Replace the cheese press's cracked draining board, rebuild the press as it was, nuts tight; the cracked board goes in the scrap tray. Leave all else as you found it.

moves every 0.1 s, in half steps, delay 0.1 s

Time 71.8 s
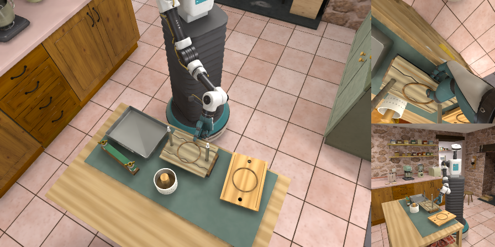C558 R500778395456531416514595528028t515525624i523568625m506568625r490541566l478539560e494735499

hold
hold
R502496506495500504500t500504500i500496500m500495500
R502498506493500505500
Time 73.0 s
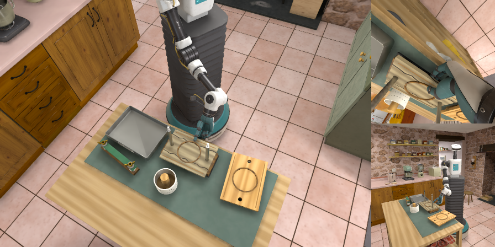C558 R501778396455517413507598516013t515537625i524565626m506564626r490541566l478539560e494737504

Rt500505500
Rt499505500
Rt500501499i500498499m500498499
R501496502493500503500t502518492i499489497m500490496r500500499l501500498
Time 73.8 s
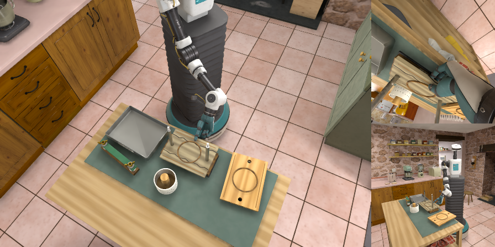C558 R501776396454502411500600502005t513541624i520562625m499561625r490540562l479539556e494739506

R502496499473498513500t509540474l501500498
R502494499474498511500r500500497l500500498
R502492499476500510500l500500498
R502492499480500510500
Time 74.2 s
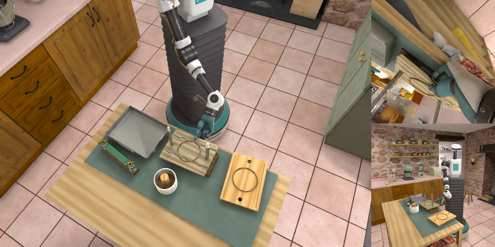C558 R501775396454486412493599487005t515540624i520562625m500560624r490540559l479539554e493740507

Rt506541474r500501498l500501498
hold
hold
R500484500497498508500t505542473i500480492r499501498l500501499
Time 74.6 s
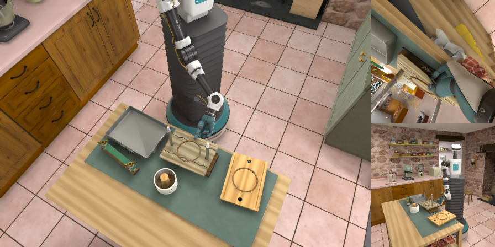C558 R501775396455483412492599486005t515540624i520561625m500559624r490541558l479540552e493740507

R499474498499498513500
R500462500500498515500
R500452500499498513500r500502499l500501499
R500438500t503542474
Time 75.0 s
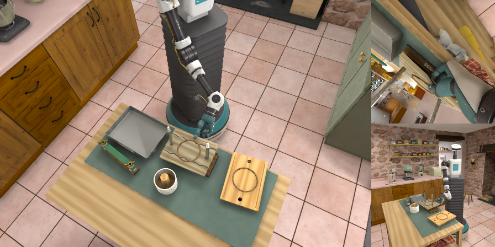C558 R501771396457482411484598488005t516540624i521562625m500559624r490542556l478541551e493740507

R500430500
R500426500
R501428502t501542474
R501428502
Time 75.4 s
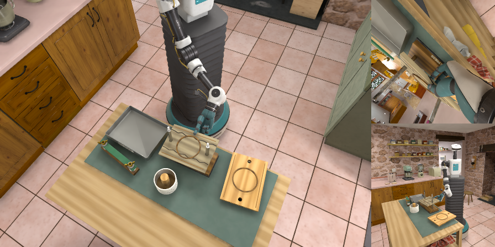C558 R501759396458481411483598487005t516540624i521562625m500558623r490543556l478542550e494740509

R501430502
R500428500
R501428502
R501428502t500542474
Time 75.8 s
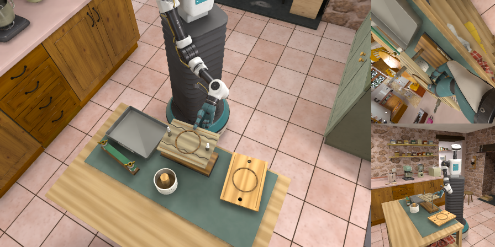C558 R501746396458481411483598488005t516540624i521562625m500558623r490543556l478542550e495740509

R501430502
R499432503t500542473
R499434503
R501436502
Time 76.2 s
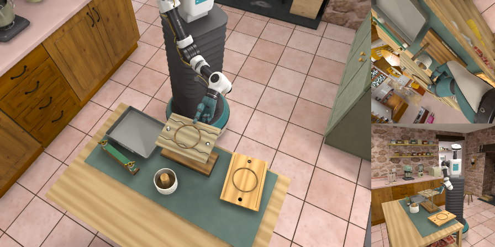C558 R500734396458481411483598487005t515540624i521562625m500558623r490543556l478542550e497739507

R501448502
R502466504t499542473m505482490
R502484504496500502500
Rt498542473m503482491
